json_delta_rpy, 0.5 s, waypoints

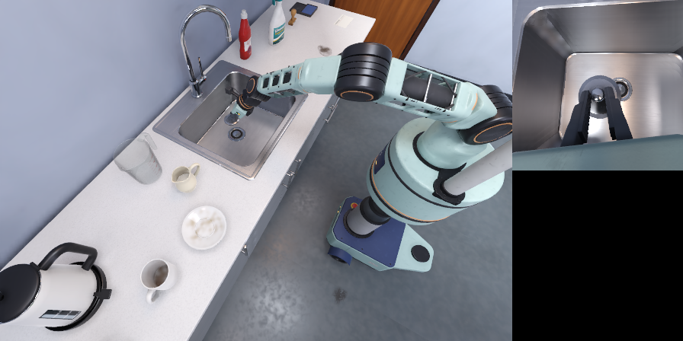R 792 158 936, 56 12 -82, 22 -98 0, 19. Camera 346 700 1710, 24 -42 -87, -87 -50 0

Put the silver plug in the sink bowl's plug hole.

{"arm": {"position": {"x": 24.3, "y": -52.7, "z": -126.5}, "grip": 0.00}}
